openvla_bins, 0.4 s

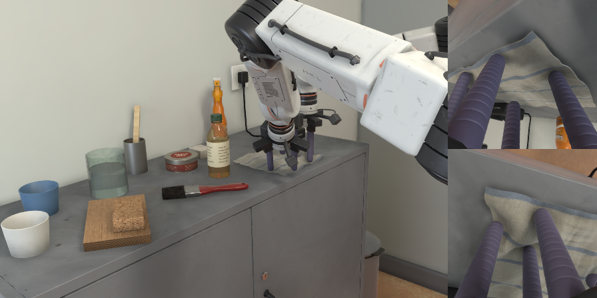R 239 19 1414, 4 96 29, 30 26 -92, 42. L 162 35 1337, 12 61 78, -90 40 -18, 57. Camera 447, -5 -96 -29

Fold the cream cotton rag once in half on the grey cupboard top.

125 129 125 128 128 128 70 128 130 126 127 128 128 82
